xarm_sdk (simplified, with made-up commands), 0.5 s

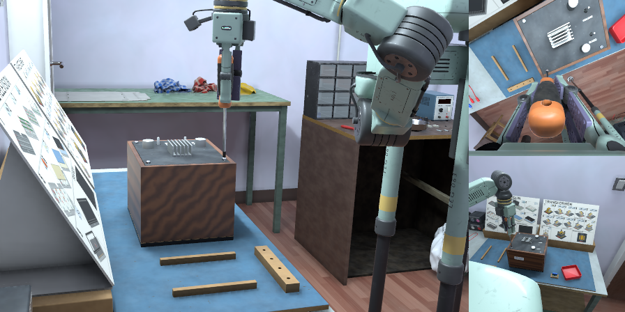R 604 72 305, 0 -1 -100, -38 -93 0, 29. Base. Camera 869 1120 441, -25 -94 -24, -97 25 4
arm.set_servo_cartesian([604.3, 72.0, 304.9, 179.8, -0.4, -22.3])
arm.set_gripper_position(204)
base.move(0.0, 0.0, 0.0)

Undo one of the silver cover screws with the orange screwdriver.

arm.set_servo_cartesian([604.0, 70.0, 304.0, 179.9, -0.2, 40.5])
arm.set_gripper_position(0)
base.move(-0.1, 0.1, 0.0)
